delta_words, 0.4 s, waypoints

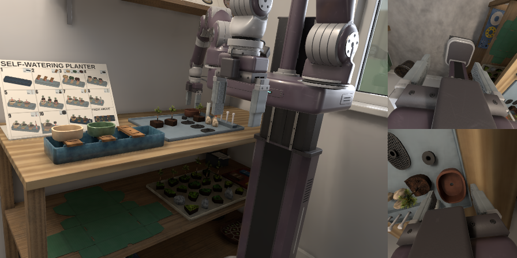R 23 305 1578, 0 100 0, -55 0 84, 77. L 101 128 596, 0 100 0, -65 0 76, 94. Base. Camera 380, 3 27 96, 99 -10 0

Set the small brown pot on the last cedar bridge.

R right 3 down 35 tipaway 0 L right 0 B500500500
